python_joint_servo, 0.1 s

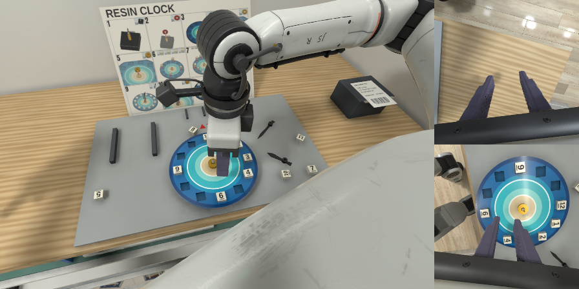R joints 93 51 -90 130 -87 91 24, 335 -180 96, 0 0 -100, 82 -57 0, 28. L joints 110 52 -110 89 -78 86 -142, 505 316 128, 1 0 -100, -5 100 0, 50. Torso joints 366. Base. Head -32 52. Camera 134 -40 478, 52 -33 -79, -53 -85 0
right.servo_j([1.626, 0.893, -1.575, 2.275, -1.518, 1.580, 0.417])
right.gripper.move(0.028)
left.servo_j([1.916, 0.899, -1.923, 1.559, -1.361, 1.493, -2.473])
left.gripper.move(0.050)
torso.move(0.366)
base.move(0.000, 0.000, 0.000)
head.move(-0.557, 0.908)

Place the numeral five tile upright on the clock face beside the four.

right.servo_j([1.654, 0.676, -1.592, 2.125, -1.501, 1.562, 0.755])
right.gripper.move(0.030)
left.servo_j([1.927, 0.899, -1.919, 1.558, -1.354, 1.506, -2.474])
torso.move(0.359)
